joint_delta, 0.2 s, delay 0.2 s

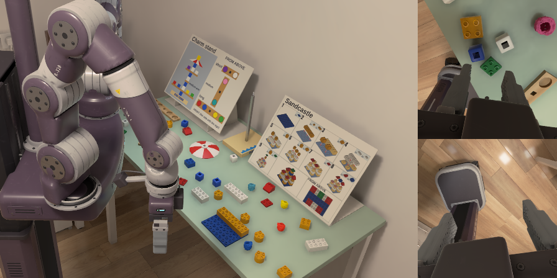R joints 24 -6 21 133 0 31 -24, 268 -281 319, 0 0 -100, 0 -100 0, 94. L joints 90 62 6 94 1 18 2, 62 608 87, 1 0 -100, 100 6 1, 44. Torso joints 813. Base. Camera 285 -995 1057, 8 82 -56, 100 -5 7

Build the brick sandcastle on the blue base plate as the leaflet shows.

R501501500500499499500500 L544598462357484580619500
